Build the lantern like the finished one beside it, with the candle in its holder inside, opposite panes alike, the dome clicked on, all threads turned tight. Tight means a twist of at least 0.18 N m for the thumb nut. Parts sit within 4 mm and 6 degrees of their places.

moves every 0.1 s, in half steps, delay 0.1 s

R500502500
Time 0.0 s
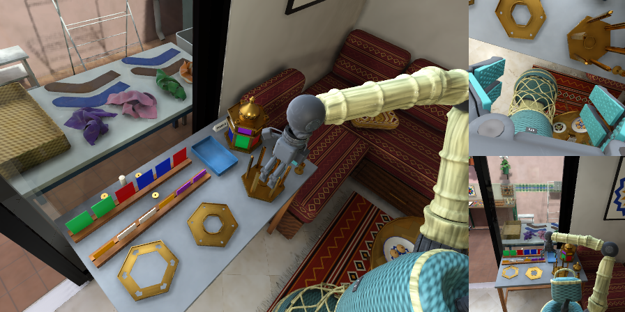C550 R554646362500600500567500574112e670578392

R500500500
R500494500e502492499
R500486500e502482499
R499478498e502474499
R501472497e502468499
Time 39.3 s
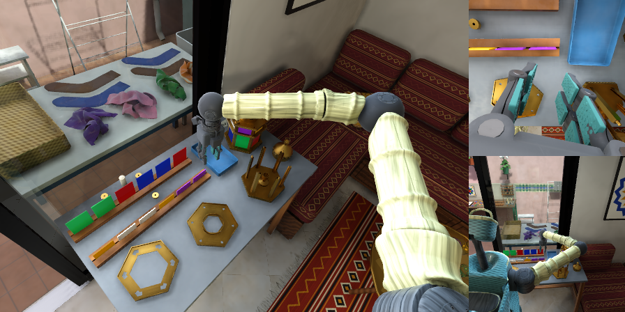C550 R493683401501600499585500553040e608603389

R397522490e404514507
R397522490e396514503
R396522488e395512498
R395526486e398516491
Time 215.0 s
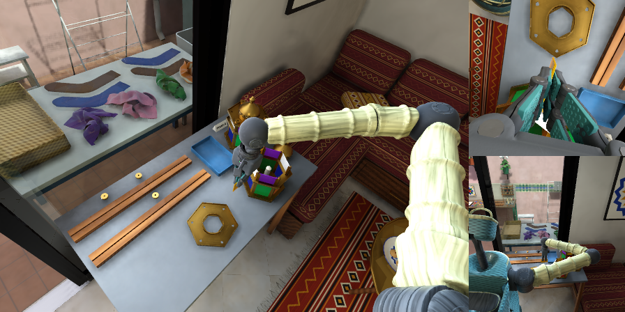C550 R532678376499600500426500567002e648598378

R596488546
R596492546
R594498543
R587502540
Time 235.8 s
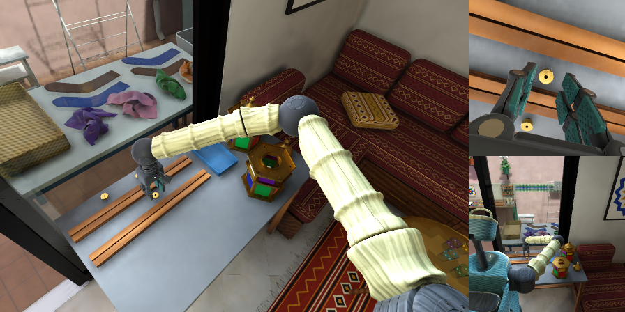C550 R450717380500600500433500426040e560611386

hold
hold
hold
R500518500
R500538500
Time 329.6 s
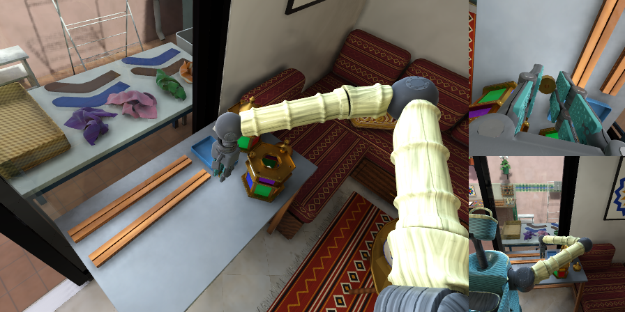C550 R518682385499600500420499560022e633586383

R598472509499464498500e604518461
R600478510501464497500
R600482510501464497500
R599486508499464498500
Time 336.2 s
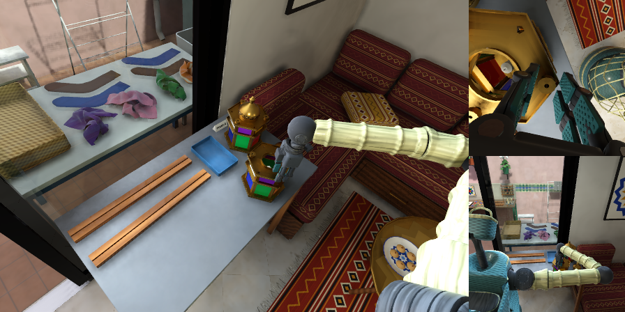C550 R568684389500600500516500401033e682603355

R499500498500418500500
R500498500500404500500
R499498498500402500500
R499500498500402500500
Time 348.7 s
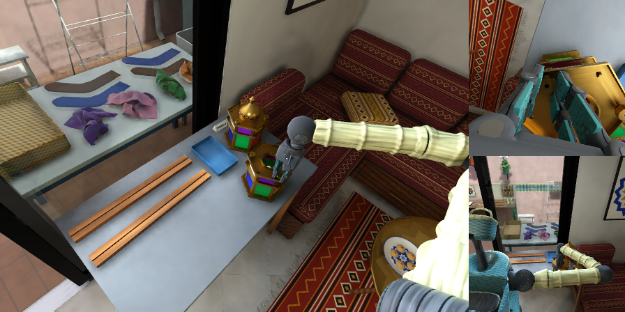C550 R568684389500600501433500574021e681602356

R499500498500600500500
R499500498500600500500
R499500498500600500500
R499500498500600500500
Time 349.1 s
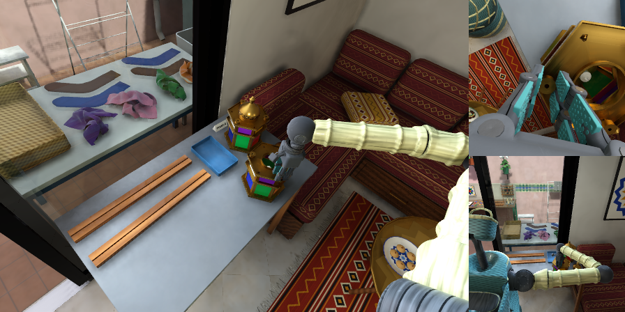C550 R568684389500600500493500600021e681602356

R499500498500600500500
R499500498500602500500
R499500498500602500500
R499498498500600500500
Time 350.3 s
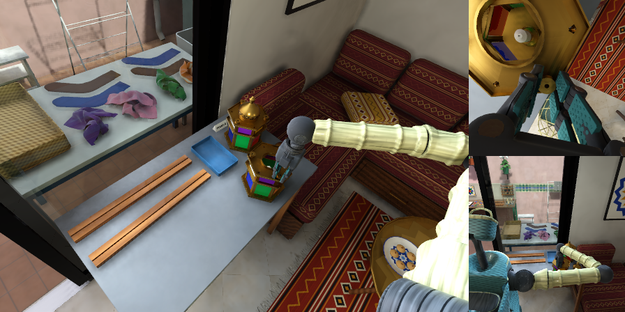C550 R568684389500600500571500430021e681602356

R499500498500600500500
R499498498500580500500
R499498498500550500511
R499498498500518500500
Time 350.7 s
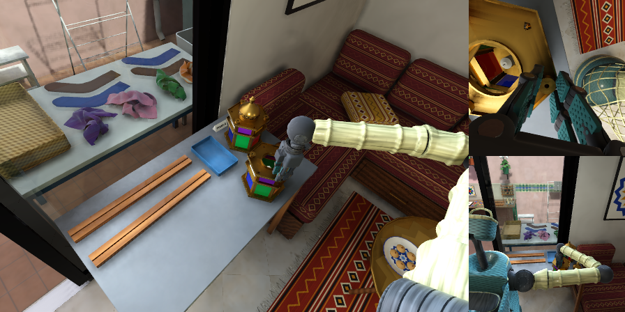C550 R568684389500600500514500401021e681602356

R499500498500490500500
R499500498500458500500
R499498498500424500500
R500498500500406500500
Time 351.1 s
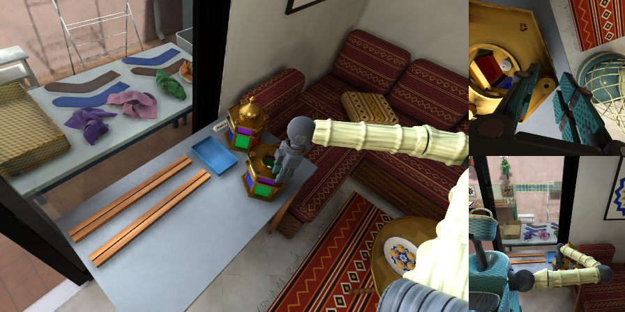C550 R568684389500600500532500405032e681602356

R500500500500402500500
R499500498500402500500
R499498498500402500500
R499498498500402500500
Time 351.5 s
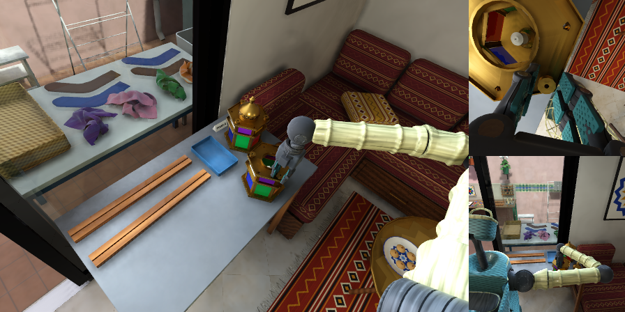C550 R568684389500600500588500452032e681601356

R499500498500402500500
R499500498500402500500
R499498498500402500500
R499498498500402500500
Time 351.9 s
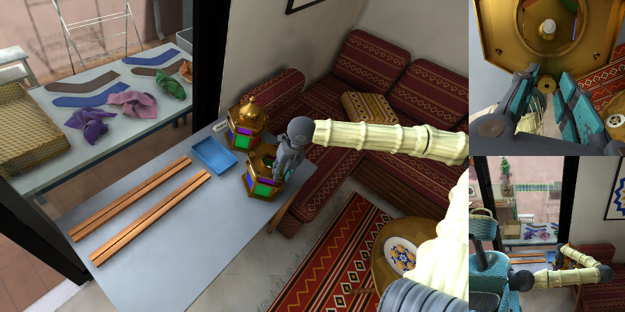C550 R568684389500600500599500516032e681601356

R500498500500404500500
R498500501500404500500
R499500498500402500500
R499500498500402500500
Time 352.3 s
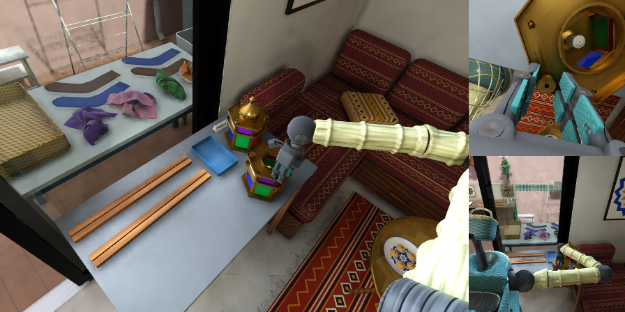C550 R568684389500600500553500585032e681601356

R499500498500402500500
R499498498500402500500
R499498498500402500500
R499498498500402500500
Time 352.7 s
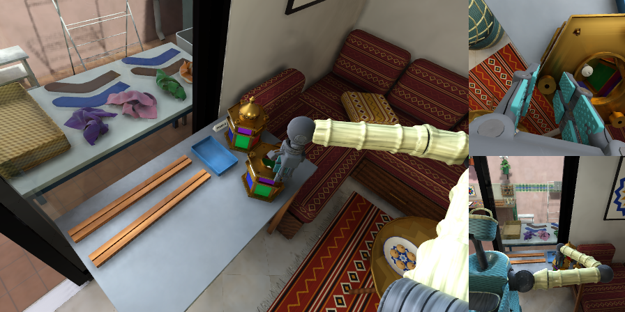C550 R568684389500600500481500598032e681601356

R499498498500402500500
R500500500500402500500
R500500500500402500500
R499498498500402500500
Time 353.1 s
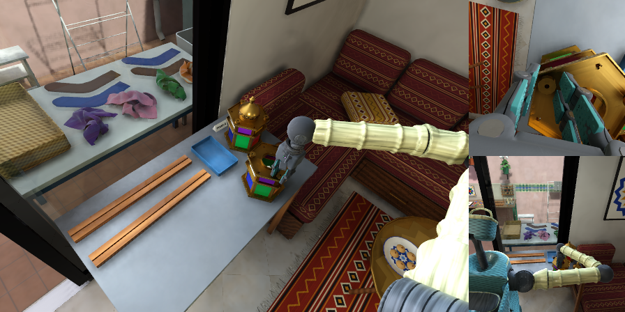C550 R569684389500600500419500558032e681600356

R499498498500402500500
R499500498500402500500
R499500498500402500500
R499498498500402500500
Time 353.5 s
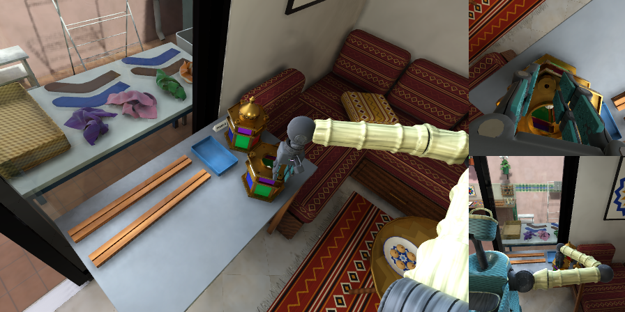C550 R568684389500600500401500487032e681600356

R500498500500402500500
R500500500500402500500
R499500498500412500500
R499498498500438500500
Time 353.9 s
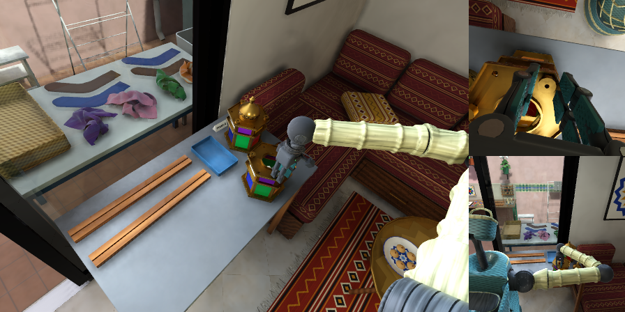C550 R569684389500600500436500423032e681600356

R499498498500466500500
R499500498500486500500
hold
hold
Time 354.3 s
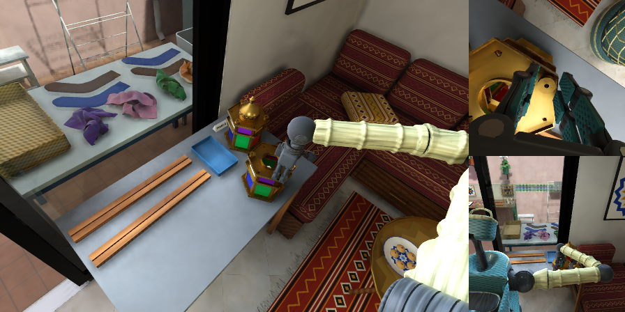C550 R568684389500600500456500410032e681600356

R499498498500500500487
hold
hold
R499500498
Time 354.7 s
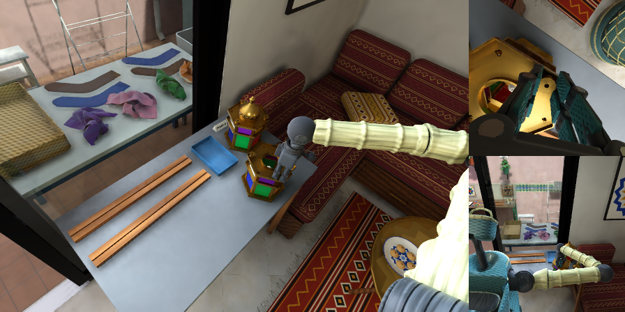C550 R568684389500600500456500410021e681600356

hold
hold
R499500498500544500500
R499500498500586500500
R499500498500598500500
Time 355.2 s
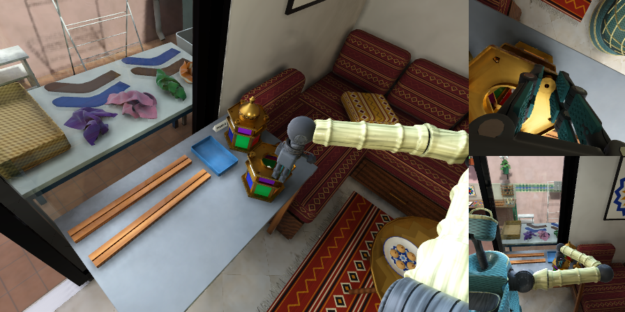C550 R568684389500600500437500423021e681600356

R499500498500600500500
R499500498500600500500
R499500498500600500500
R499500498500600500500
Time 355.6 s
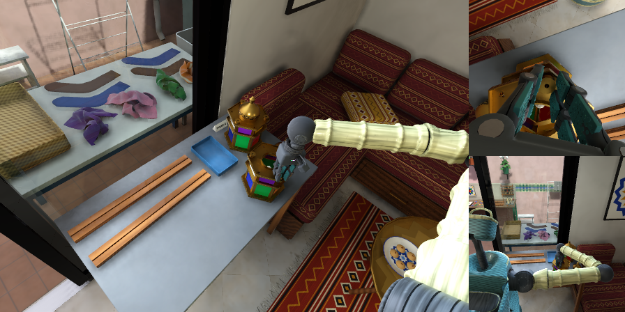C550 R568684389500600500400500498021e681600356

R499500498500600500500
R499500498500600500500
R499500498500600500500
R499500498500600500500
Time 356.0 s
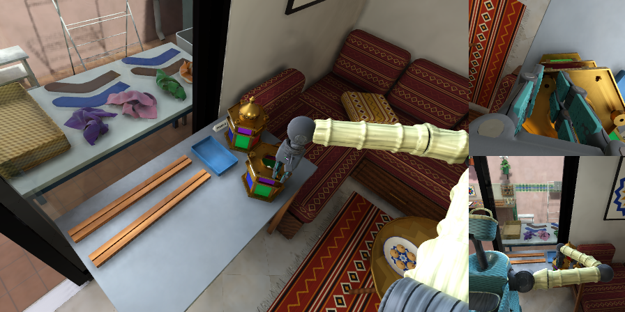C550 R568684389500600500426500568021e681600356

R499500498500600500500
R499500498500600500500
R499500498500600500500
R499500498500600500500
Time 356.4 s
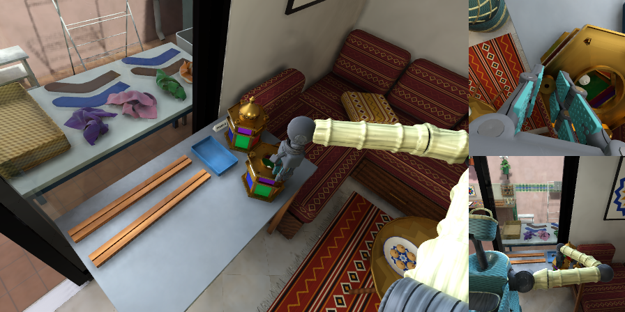C550 R568684389500600500485500599021e681600356

R499500498500600500500
R499500498500600500500
R499500498500600500500e498506501
R499500498500600500500
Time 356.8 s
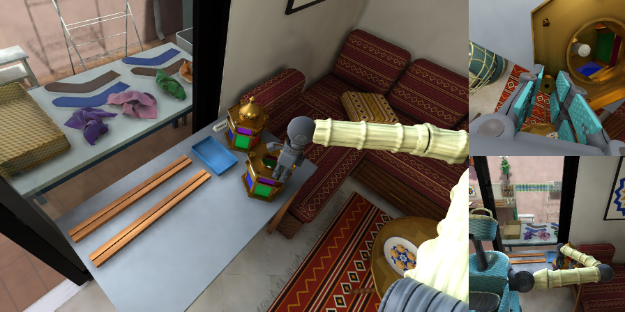C550 R568684389500600500558500582021e681600356

R499500498500600500500
R499500498500600500500
R499500498500600500500
R499500498500600500500
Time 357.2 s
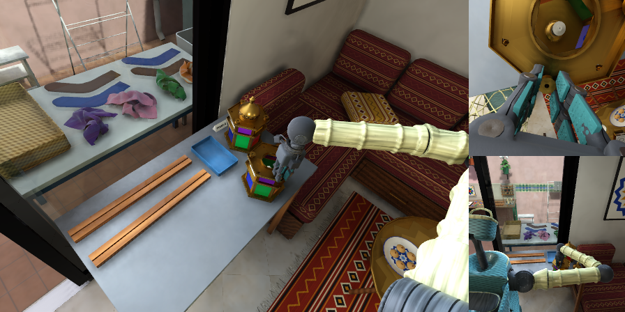C550 R568684389500600500600500509021e681600356

R499500498500600500500
R499500498500600500500
R499500498500600500500
R499500498500600500500
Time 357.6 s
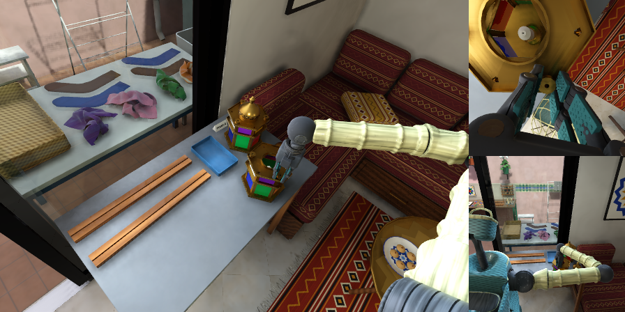C550 R568684389500600500578500437021e681600356

R499500498500600500500
R499500498500598500500
R499500498500580500500
R499500498500550500511
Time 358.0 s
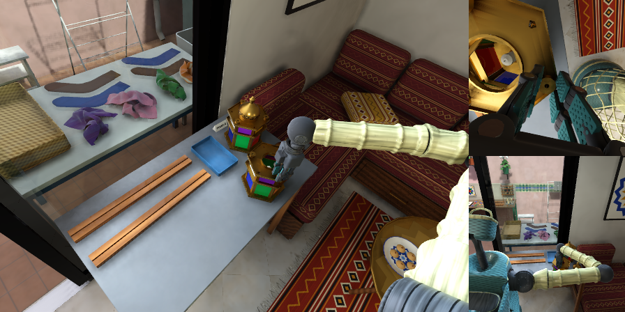C550 R568684389500600500524500403021e681600356

R499500498500518500500
R499500498500490500500
R500498500500458500500
R500498500500424500500
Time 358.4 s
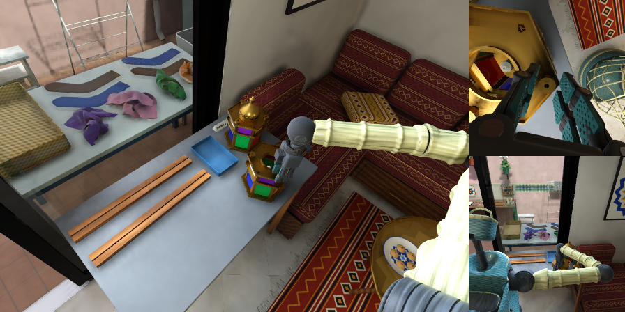C550 R568685389500600500518500402032e681600356

R499500498500406500500
R499500498500402500500
R499498498500402500500e500504500
R499498498500402500500
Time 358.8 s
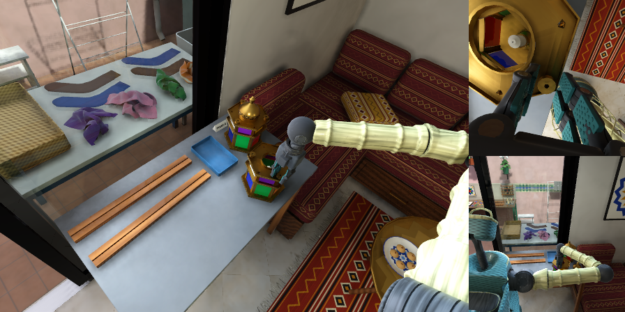C550 R568685389500600500583500445032e681600356

R499500498500402500500
R498500501502402499500
R500498500502402499500
R499498498500402500500
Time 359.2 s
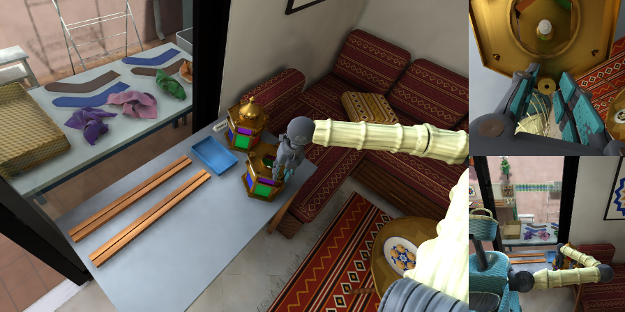C550 R568685389500600501599500517032e681600356

R499498498500402500500
R499498498500402500500
R499500498500402500500
R499500498500402500500
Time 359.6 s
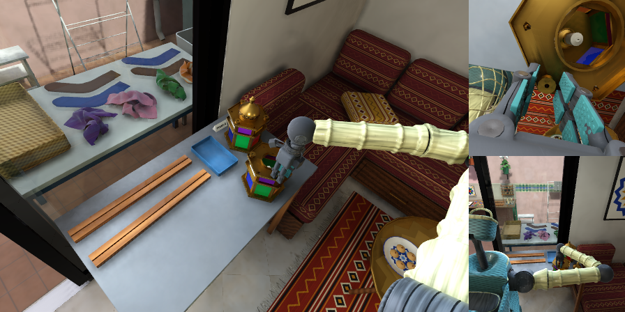C550 R568685389500600500560500580032e681600356

R499498498500404500500
R500498500500404500500
R500500500500402500500e498504501
R499500498500402500500
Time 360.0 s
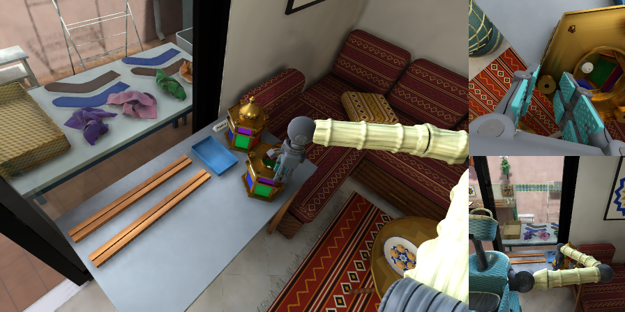C550 R568684389499600500490500599032e681600356

R499500498502402499500
R499498498502402499500
R499498498500402500500
R499498498500402500500
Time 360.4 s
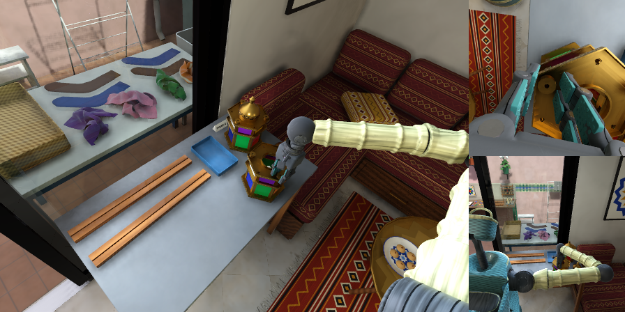C550 R568685389500600500424500565032e681600356

R500500500500402500500
R499500498500402500500
R499498498500402500500
R499498498500402500500
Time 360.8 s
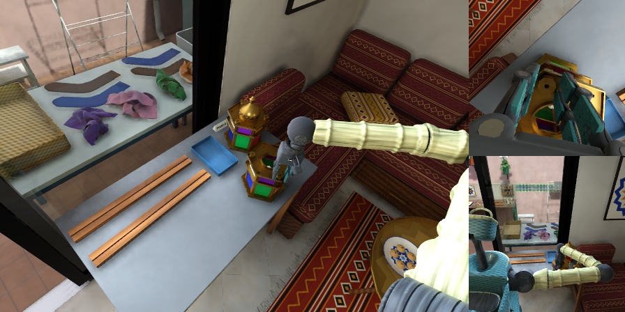C550 R568684389500600500400500496032e681599356

R499500498500402500500
R500500500500402500500e500504500
R500498500500402500500
R499500498500412500500
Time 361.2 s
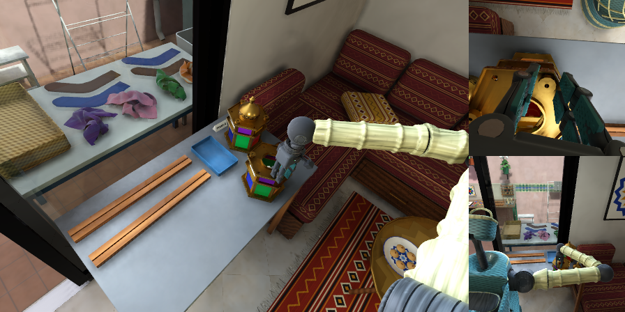C550 R569685389500600500430500428032e681600356

R499498498500438500500
R499498498500466500500
R499500498500486500500
hold
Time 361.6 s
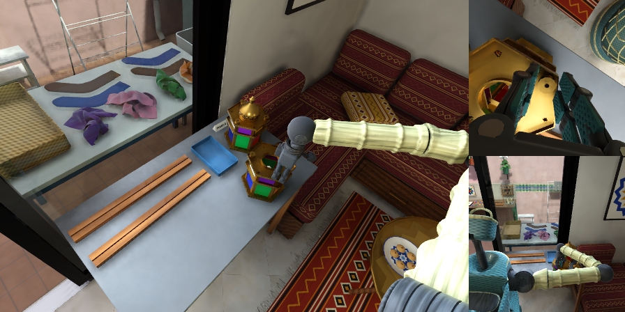C550 R568684389499600500456500410032e681600356

hold
R499498498500500500467
hold
hold
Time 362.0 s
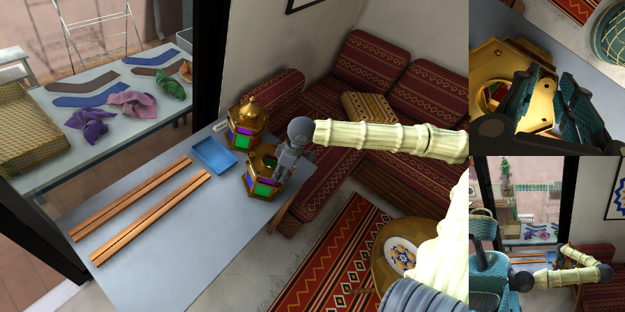C550 R568684389500600500456500410023e681600356

hold
hold
hold
R499500498500542500500
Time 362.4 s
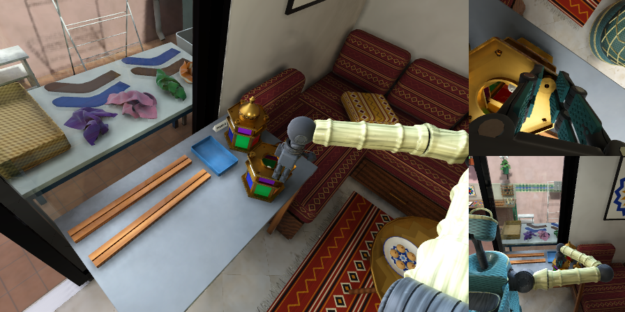C550 R568684389500600500456500410021e681600356

R499500498500584500500
R499500498500598500500
R499500498500600500500
R499500498500600500500
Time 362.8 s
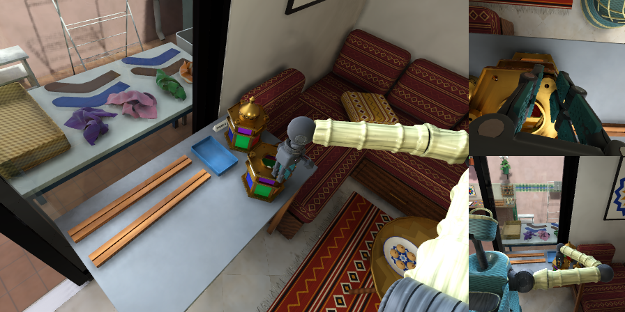C550 R568685389499600500409500459021e681600356

R499500498500598500500
R499500498500598500500
R499500498500600500500
R499500498500600500500e498504501
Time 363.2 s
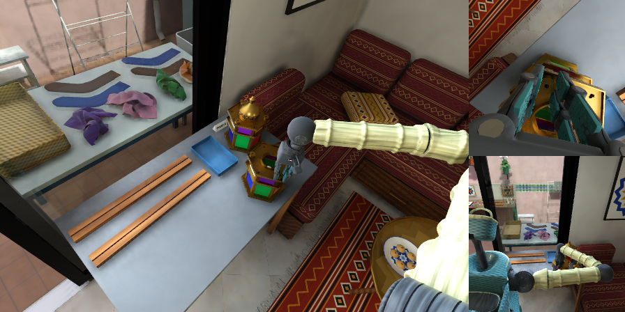C550 R568685389500600500406499534021e681599356

R499500498500598500500
R499500498500598500500
R499500498500600500500
R499500498500600500500
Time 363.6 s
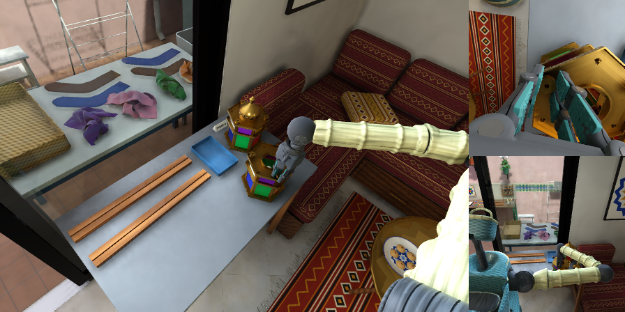C550 R568685389500600501455499589021e681600356

R499500498500598500500
R499500498500598500500
R499500498500600500500
R499500498500590500500
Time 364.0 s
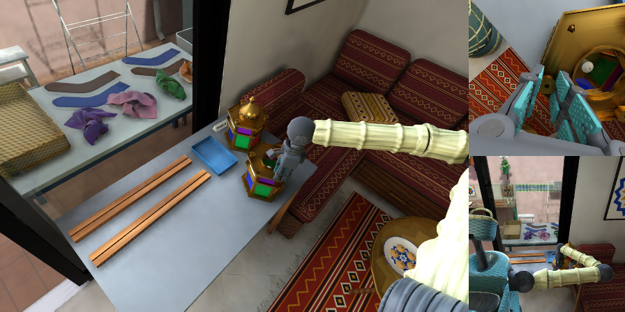C550 R568685389500600501529500596021e681600356

R499500498500564500500
R499500498500542500500
R499500498500534500500
R499500498500532500500
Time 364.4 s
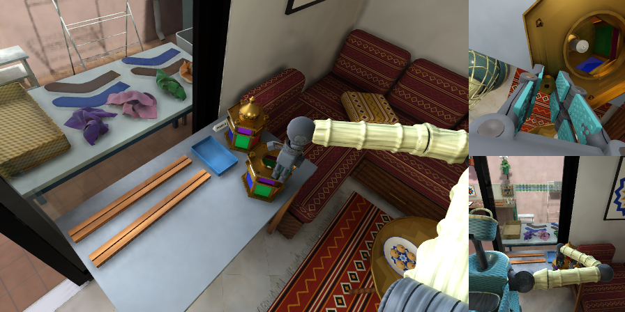C550 R568685389500600500564500577021e681599356

R499500498500530500500
R499500498500530500500
R499500498500532500500
R499500498500532500500
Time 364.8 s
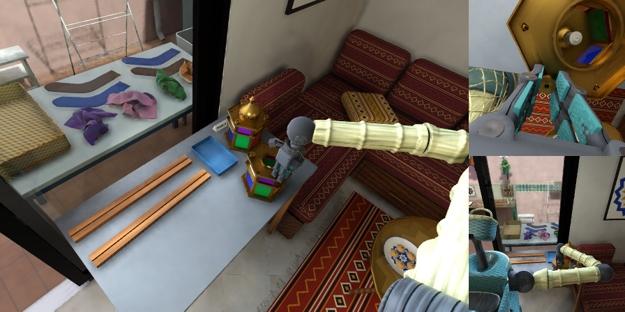C550 R568685389500600500580500560021e681599356

R499500498500532500500
R499500498500530500500
R499500498500522500500
R499500498500514500500
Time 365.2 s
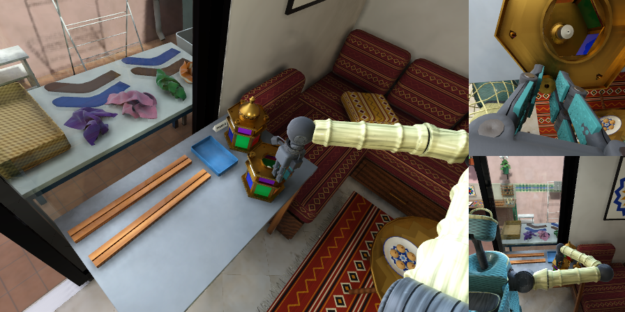C550 R568685389500600500591500542020e681599356

R499500498500512500500
R499500498500512500500
R499500498500512500500
R499500498500512500500
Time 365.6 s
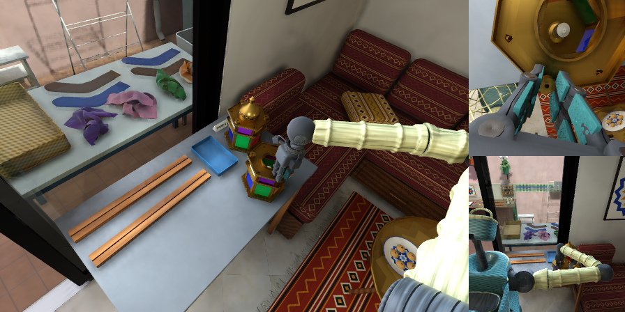C550 R568685389500600500594500535020e681599356

R499498498500500500500
hold
hold
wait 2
R499498498500498500518
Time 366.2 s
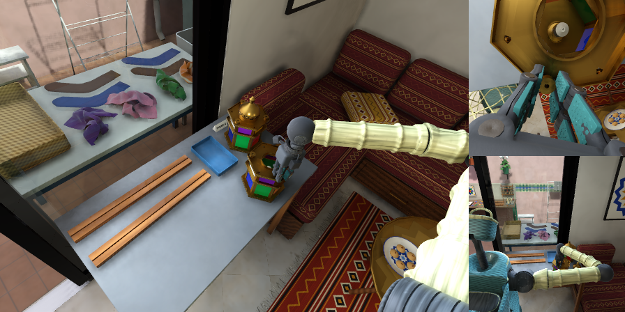C550 R568685389500600500594500534020e681599356

hold
hold
hold
hold
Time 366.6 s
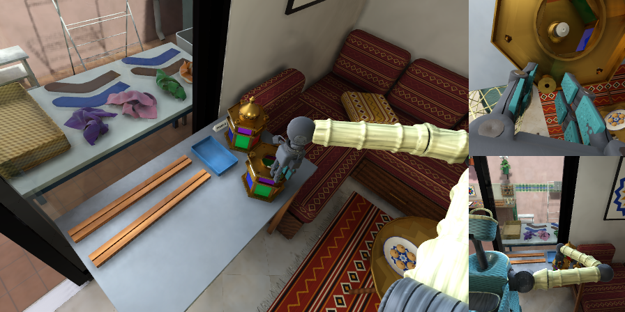C550 R568685389500600500594500535039e681599356

hold
R500482500
R501466504
R503462512
R505466521
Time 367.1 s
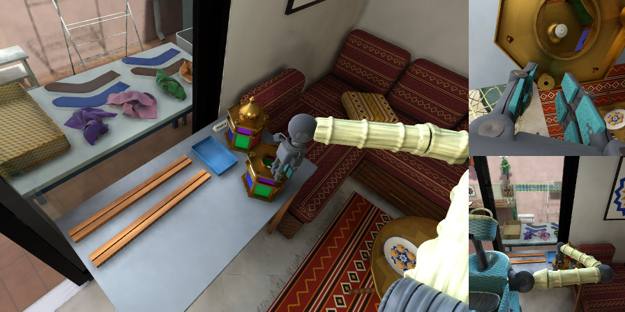C550 R569680390500600500594500535039e682601355

R508476533
R513486544
R516496557
R521502568500500500503
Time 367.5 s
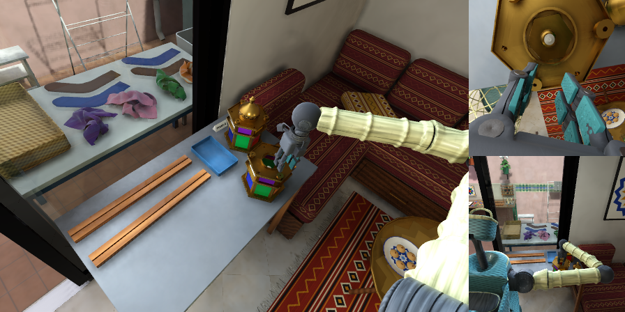C550 R571675398500600500594500535039e682600355

R524504578
R525504587
R528504592
R529506594
